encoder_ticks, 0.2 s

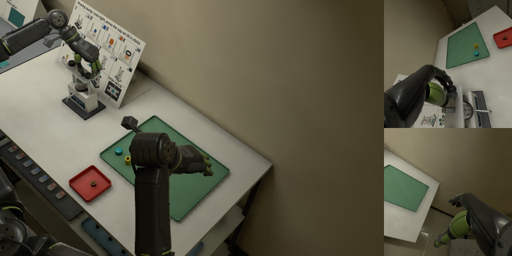R joints 102 64 -50 107 -95 110 -141, 418 -323 1228, 0 0 -100, 100 0 0, 96, tips 15 -12 123, 21 106 124, 4 106 125, -13 107 122, -28 104 102. L joints 72 55 -51 69 99 -82 -48, 558 358 999, 1 -1 -100, -53 85 -1, 17, tips 23 -30 124, 24 -64 126, 5 -60 125, -10 -43 56, -22 -42 51. Torso joints 405. Base. Camera 9 -709 2017, 50 46 -74, 75 -65 11
3213,2774,1481,3268,963,3299,442,96,15,-12,123,21,106,124,4,106,125,-13,107,122,-28,104,102,2862,2674,1467,2828,3177,1112,1497,17,23,-30,124,24,-64,126,5,-60,125,-10,-43,56,-22,-42,51,405,0,0,2048

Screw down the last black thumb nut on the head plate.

3212,2773,1480,3267,962,3298,441,96,15,-12,123,21,106,124,4,106,125,-13,107,122,-28,104,102,2864,2672,1466,2827,3178,1105,1494,18,23,-28,124,24,-66,126,5,-61,125,-10,-44,55,-22,-42,51,405,0,0,2048
